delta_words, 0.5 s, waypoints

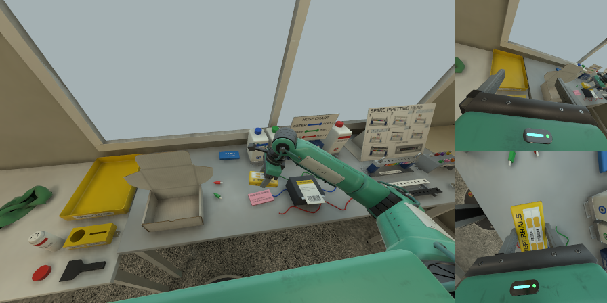R 148 522 377, -17 99 2, 11 0 99, 57. L -623 309 118, 25 34 91, 94 -31 -14, 110. Base. Head -8 44. Camera 662, 0 70 72, 100 0 0

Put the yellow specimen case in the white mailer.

R left 186 down 17 near 76 tipnear 1 ccw 10 tipleft 1 close 8 L right 0 tipaway 0 B500500500
